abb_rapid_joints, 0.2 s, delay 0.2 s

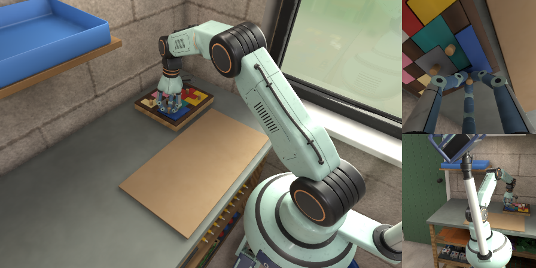R joints 112 54 70 16 63 -146, -248 -587 63, 9 0 -100, 90 43 8, 8, tips 0 -11 146, 10 6 146, -11 6 146. Torso joints 196. Base. Camera 430 -88 737, -64 -33 -69, -51 86 7
MoveAbsJ [112.4,54.0,69.6,16.1,63.2,-146.0], vmax, fine, tool0;
g_MoveTo 7.9;
Set_thumb [0.0,-11.1,146.2];
Set_index [10.2,6.2,145.9];
Set_middle [-11.2,6.2,146.3];
Set_torso [195.5];
Set_base [0.0,0.0,0.0];

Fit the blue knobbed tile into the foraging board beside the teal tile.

MoveAbsJ [112.1,55.5,67.4,15.4,65.1,-145.2], vmax, fine, tool0;
g_MoveTo 0.0;
Set_thumb [0.0,3.0,138.8];
Set_index [-9.8,-3.8,131.9];
Set_middle [7.9,-4.0,134.1];
Set_base [0.2,0.2,0.0];
